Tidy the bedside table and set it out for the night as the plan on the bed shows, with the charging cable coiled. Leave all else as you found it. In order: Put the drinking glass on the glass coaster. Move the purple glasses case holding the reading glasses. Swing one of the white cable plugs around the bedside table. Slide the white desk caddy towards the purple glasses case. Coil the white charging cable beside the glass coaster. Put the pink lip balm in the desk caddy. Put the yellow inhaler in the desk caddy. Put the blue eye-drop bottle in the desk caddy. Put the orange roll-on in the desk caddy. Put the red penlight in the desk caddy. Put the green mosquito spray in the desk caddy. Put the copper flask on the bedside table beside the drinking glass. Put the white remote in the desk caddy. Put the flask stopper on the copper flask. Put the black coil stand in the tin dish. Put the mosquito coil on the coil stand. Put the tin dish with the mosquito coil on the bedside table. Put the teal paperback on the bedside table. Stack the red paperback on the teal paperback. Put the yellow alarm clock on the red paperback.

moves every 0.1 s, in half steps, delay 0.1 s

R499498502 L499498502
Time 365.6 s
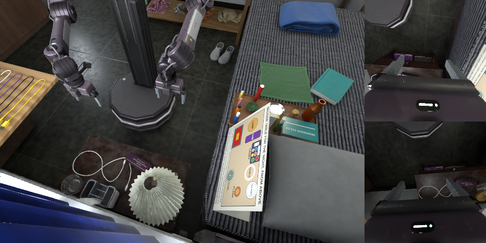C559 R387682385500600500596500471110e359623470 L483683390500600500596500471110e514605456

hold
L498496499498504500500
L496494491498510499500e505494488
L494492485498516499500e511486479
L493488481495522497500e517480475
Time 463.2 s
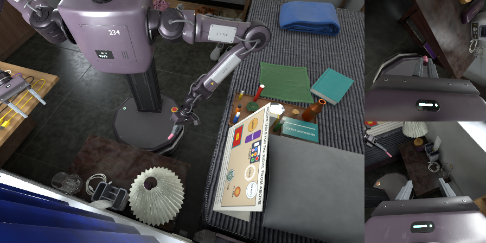C559 R351658356557571458441500419070e318590460 L483725365459584466422448466011e563612405

L382472447476576494500
L385470444474574496500
L387470441475574498500
L392468438475574500500
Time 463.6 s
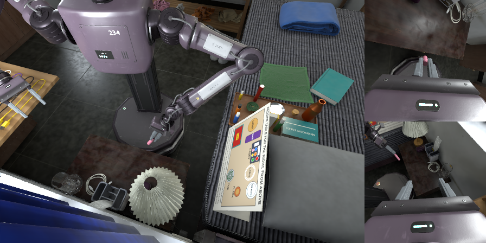C559 R351658356557571458441500419070e318590460 L456719353445581477417451525011e556622384

L395466433473572500500e426504390
L400466428473570500500e416490393
L407466422473568498500
L417464413471566499500
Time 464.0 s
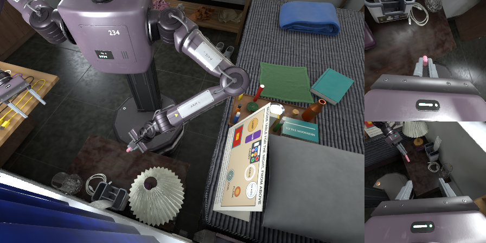C559 R351658356557571458441500419070e318590461 L435713340438578493441459570011e540624360

L430462406470564497500
L454462398472556486500
L478464392471546474500
L502472399473538465500
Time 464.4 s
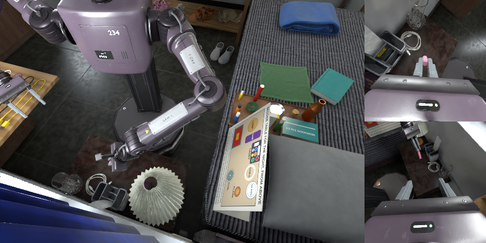C559 R351658356557571458441500419070e318589461 L417704317442581508487482597011e517616343

L521484410478530460500
L526498430483532463500
L523510451489534470500
L516514471493528481500
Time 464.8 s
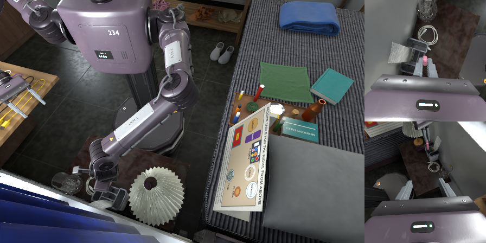C559 R351658356557571458441500419070e318589461 L419701297468595506513498599011e494604337

L509510487496520491500
L505506497497512497500
L504502499
L502502501
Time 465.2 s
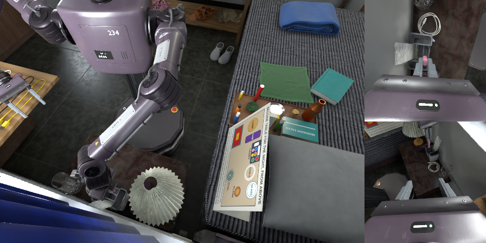C559 R351658356557571458441500419070e318589461 L421704292478597506528500596011e484602337

L501500504500500500500
hold
L502498501
hold
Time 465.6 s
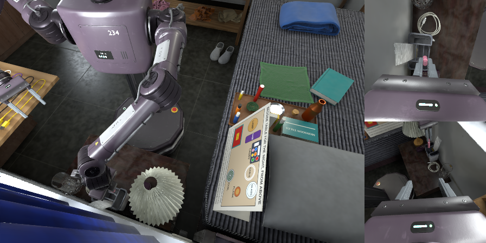C559 R351658356557571458441500419070e318589461 L421704292478597506529500596011e484602337

hold
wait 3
L503498503
hold
hold
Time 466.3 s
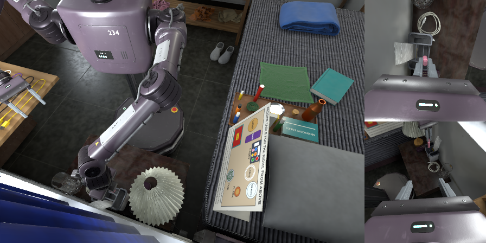C559 R351658356557571458441500419070e318589461 L421704292478597507529500596011e484602337

L500498502
hold
L501504504
L501516504
L499530506
L499540506500502500500
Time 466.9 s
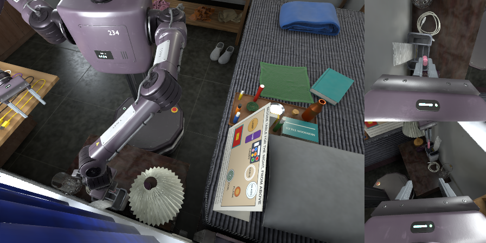C559 R351658356557571458441500419070e318589461 L421706293478597507529500596011e484604337

L499542506
L501534504
L502528501
L502526500
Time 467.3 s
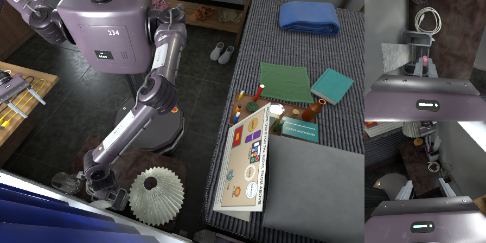C559 R351658356557571458441500419070e318589461 L421714294479597507530500595011e482609337

L500534502
L502544501
L500544502
L500534502
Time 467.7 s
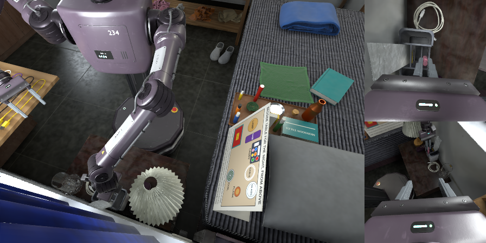C559 R351658356557571458441500419070e318589461 L421723294479597507530500595011e479615338

L502522501498500500514
L502508501500500500507
hold
hold
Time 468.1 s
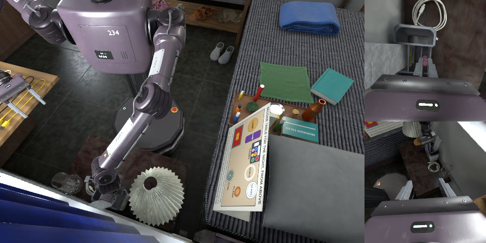C559 R351658356557571458441500419070e318589461 L421728293479597507530500595011e476619339

hold
hold
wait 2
L500482502
L501464504500498500500
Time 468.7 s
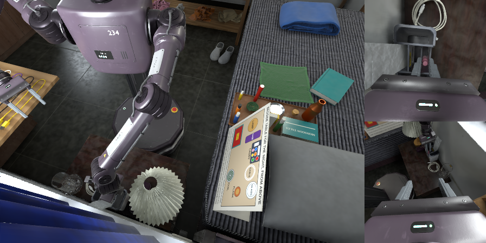C559 R351658356557571458441500419070e318589461 L421728294479597507530499595018e476619339

L498444519502492500500
L493434541511486502500
L487446579523482503500
L481470616533480502514
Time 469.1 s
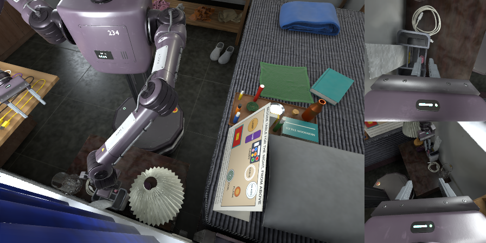C559 R351658356557571458441500419070e318589461 L420717298478597509525496597018e483611337

L489494630535474502500
L505512631531466501500
L535522619524454496500
L566528601514444490500
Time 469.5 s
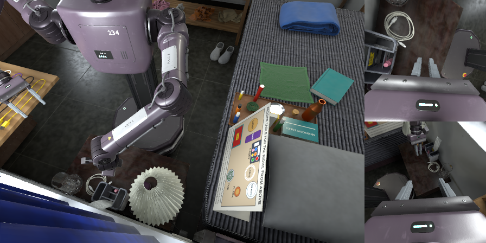C559 R351658356557571458441500419070e318589461 L418715325473593527504473596022e495613338

L588532583507436488500
L599532568505432486500
L609532558501428487500
L613532551499426488500
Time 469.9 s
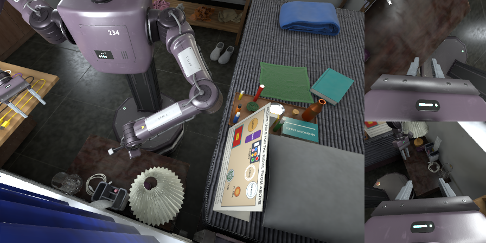C559 R351658356557571458441500419070e318589461 L436722343470593520457469585032e521621346

L617530548497426488500
L618528545495426489500
L618526545496426491500
L618524545494426493500
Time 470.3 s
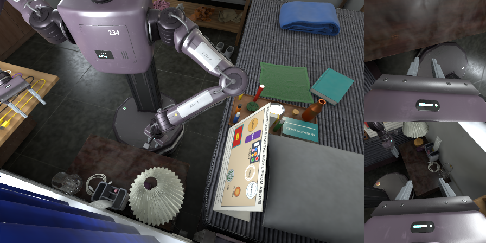C559 R351658356557571458441500419070e318589461 L459727352472596503419475553032e545623365

L620520551492428494500
L619514555493432496500
L616506562493434498500
L611500566491438498500
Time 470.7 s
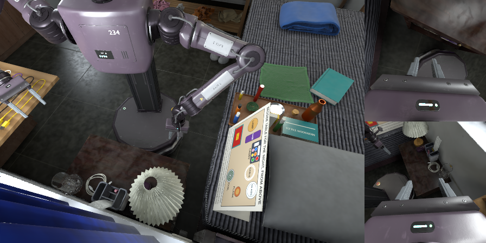C559 R351658356557571458441500419070e318589460 L488733364482597483402481496032e560618392

L606492573491444498500
L601482578492450500500
L596474581494456501500e495424573
L591468585495460503500e490420550
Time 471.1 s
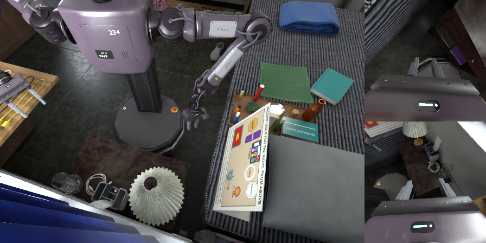C559 R351658356557571458441500419070e318590460 L512731380493596472413481455032e564604415

L587460586497466503500
L586454584498472500500
L586450584500478502500
L588448581502482501500
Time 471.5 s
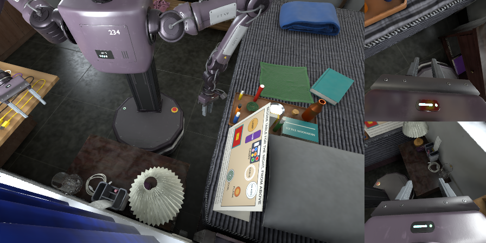C559 R351658356557571458441500419070e318590460 L532722399500595469428478434032e560585426

L591446570508488498500
L598446563512492497500e457426517
L604444555516494496500e458436506
L606446546519494493500e468448494
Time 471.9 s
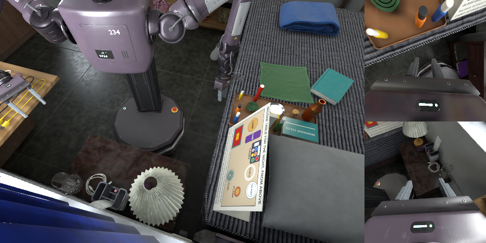C559 R351658356557571458441500419070e318590460 L553710415503597474435482426032e551567431

L600456539519490493500
L586472532517484494500
L561490522513484495500
L536500514507486496500
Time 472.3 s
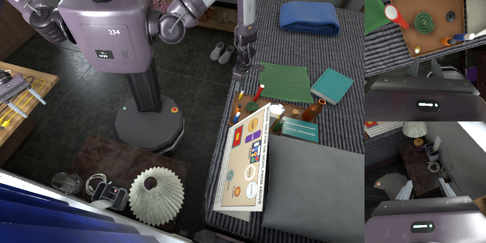C559 R351658356557571458441500419070e318589460 L573701423508599486440494420032e546559429

L518504508503490497500
L509502502
L502500501
hold
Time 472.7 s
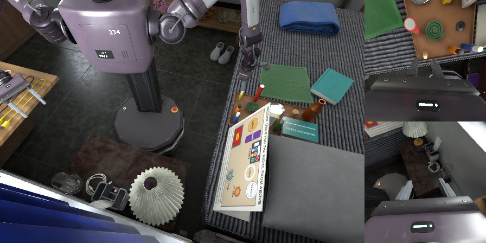C559 R351658356557571458441500419070e318589460 L581701425512599492447499415032e547560429

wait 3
L498500500
L498500499
L498500499
hold
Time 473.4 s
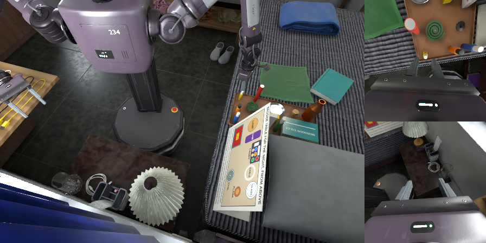C559 R351658356557571458441500419070e318589460 L581701425512599492447500415032e547560429

hold
L500510498
L501524496
L503536495
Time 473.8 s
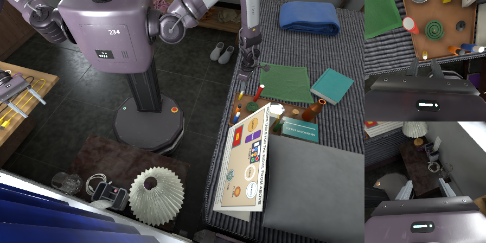C559 R351658356557571458441500419070e318589460 L580702425512599492447500415032e548561429

L501544498
L500540500502500500500
L500528500
hold
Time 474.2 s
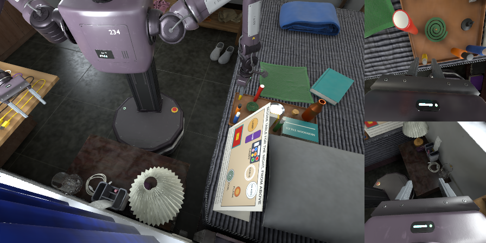C559 R351658356557571458441500419070e318589460 L581712424512599493447500415032e553569427

L500502500
hold
L500500500500500500474
hold
hold
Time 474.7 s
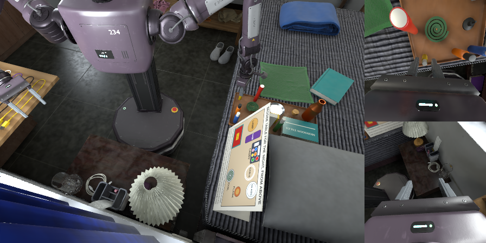C559 R351658356557571458441500419070e318589460 L581713424512599493447500415032e554570427

L498498500
hold
hold
L500494500
L500484500
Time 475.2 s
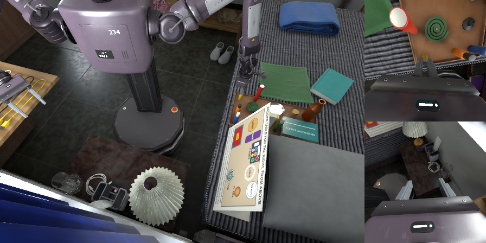C559 R351658356557571458441500419070e318589460 L581713424512599493447500415011e554570427

L500470500
L498456500
L498454500
L499464502
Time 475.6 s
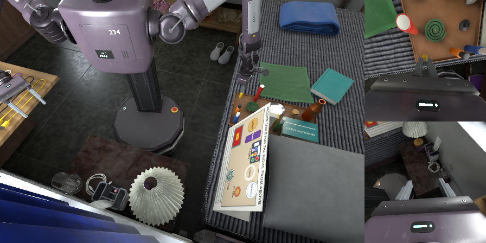C559 R351658356557571458441500419070e318589460 L581708424512599493447500415011e550565428

L500480500
L500492500
Le496500509
hold
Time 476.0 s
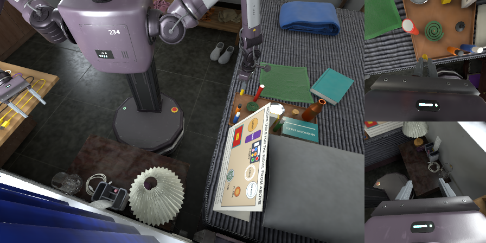C559 R351658356557571458441500419070e318589460 L581701424512599493447500415011e548561428

hold
hold
L486492493496500501500
L471488484495500503500
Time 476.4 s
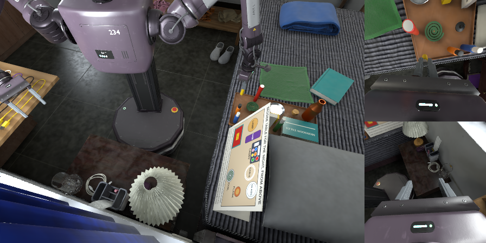C559 R351658356557571458441500419070e318590460 L581701424512599493447500415011e547561429

L448490472489498507500
L424498459484498512500
L403514450481498515500
L392530446478498520500
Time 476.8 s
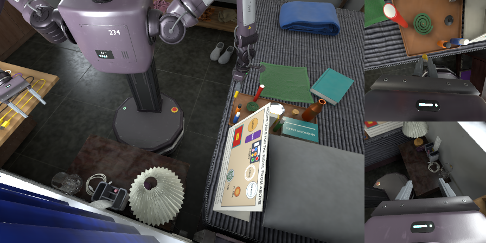C559 R351658356557571458441500419070e318590460 L572700419508599487448493415011e544558431

L387542443479498522500
L389548441478500520500
L396550435481504517500e543572500
L403552431485510514500e546582487
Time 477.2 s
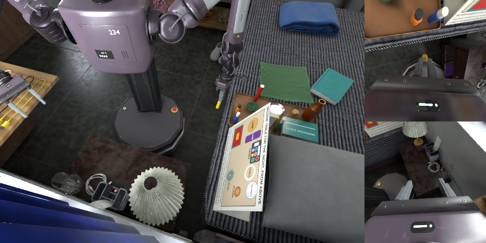C559 R351658356557571458441500419070e318590460 L548707407494596472452472417011e550567432

L404554427487516514500e546588470
L406552426488520511500
L407548424489528507500
L405542424491536504500
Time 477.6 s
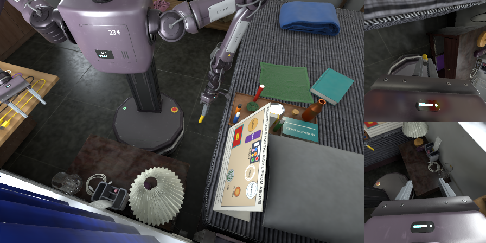C559 R351658356557571458441500419070e318590460 L523720390479590462447456427011e560586426

L398530426490544502500
L393516432490550500500
L388502437487558499500
L385490442487562497500
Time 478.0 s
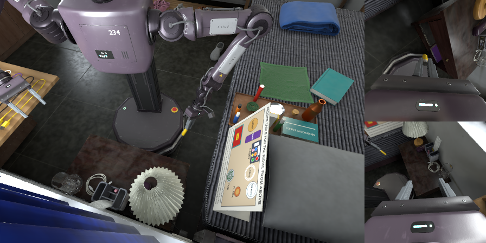C559 R351658356557571458441500419070e318590460 L503727375466587463431451447011e564604413

L384480446487564497500
L384474448487566497500
L387470449485568498500e477548415
L388466447484568500500e467542401
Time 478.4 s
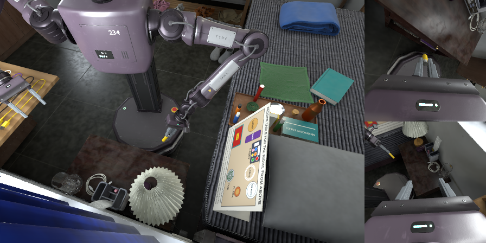C559 R351658356557571458441500419070e318590460 L474724361451584477414449497011e562617400

L390466447484568500500
L392466444482568500500
L395464441480568503500
L398464438480566503500
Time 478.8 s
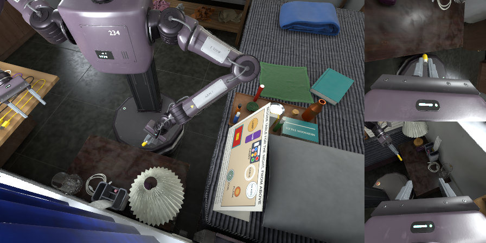C559 R351658356557571458441500419070e318590461 L449717349443582494426453548011e552625377

L403466431480564501500
L406468426478562501500e395484398
L411468421477560499500
L419468415475558498500
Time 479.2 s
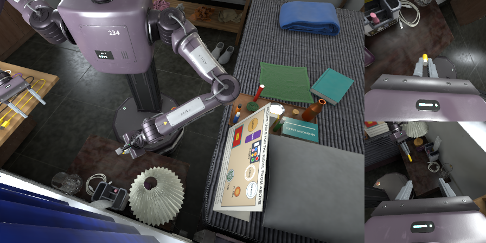C559 R351658356557571458441500419070e318590461 L427710334443581510461462584011e531625354

L438468406473552490500
L459468401472544480500
L485472405472532468500
L506480414472522462500
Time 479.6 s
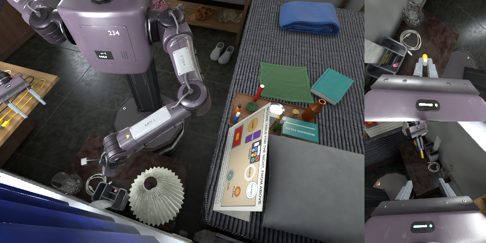C559 R351658356557571458441500419070e318590461 L413703313455588515497482598011e505615339

L516494430477522464500
L518508448483524471500
L515514468487520481500
L508514484493516489500
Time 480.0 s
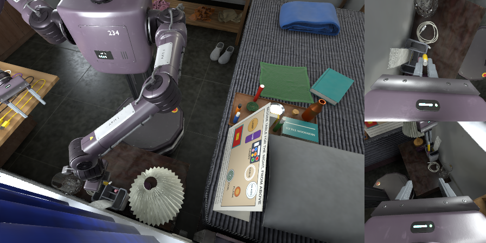C559 R351658356557571458441500419070e318590461 L414702297481598505513498599011e483606337

L506508492497510495500
hold
L502500501500502500500
hold
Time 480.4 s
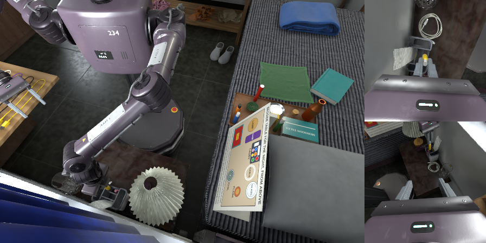C559 R351658356557571458441500419070e318590461 L415704295486599503521500598011e478606338

L500500502500500500500
hold
hold
hold
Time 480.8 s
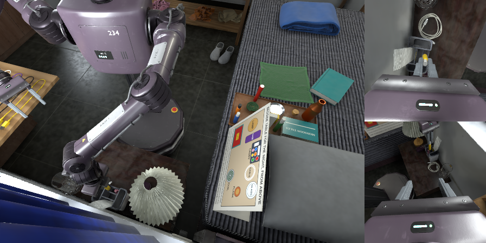C559 R351658356557571458441500419070e318590461 L415704295487599503522500598011e477606338

hold
L502498501
L505498503
hold
L503496503
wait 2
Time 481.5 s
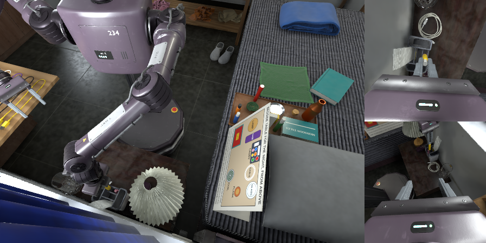C559 R351658356557571458441500419070e318590461 L416704295487599503522500598011e478606338

L500510502
L500524502
L499538504
L497544505
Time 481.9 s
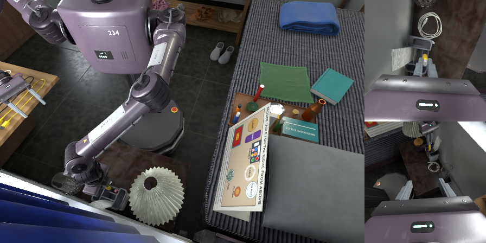C559 R351658356557571458441500419070e318590461 L416707295487599503521500598011e477607338

L499538504
L502530501
L502526501
L500528502
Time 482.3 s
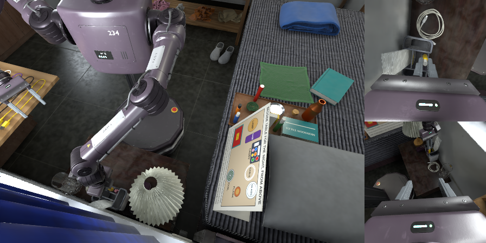C559 R351658356557571458441500419070e318590461 L415716295487599503522500598011e475613339

L500538502
L502546501
L502540501
L502528500498500500514
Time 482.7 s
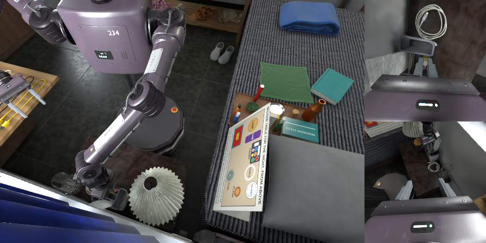C559 R351658356557571458441500419070e318590461 L415724295487599503522499598011e471619340

L500514502498500500507
hold
hold
hold
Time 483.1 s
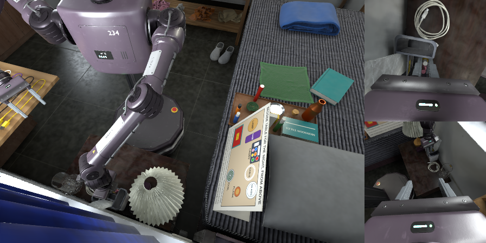C559 R351658356557571458441500419070e318590461 L415729295487599503522500598022e470621341

hold
hold
hold
L500482502
L500460502500498500500
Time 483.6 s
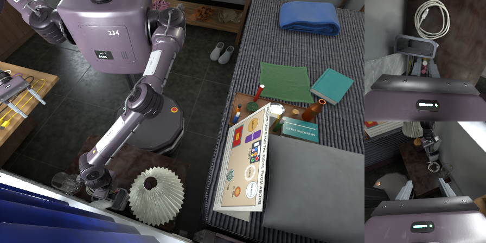C559 R351658356557571458441500419070e318590461 L415728295487599503522500598018e470621341

L505434505500494500500
L509410510502490501500
L513388519506490507500
L519376528506492509520
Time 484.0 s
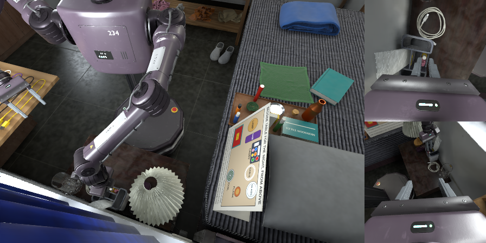C559 R351658356557571458441500419070e318590461 L416715296486599503517500599018e477612338

L534378539509490510500
L551388549511482510500
L576408551507464504500
L596426548502448501500
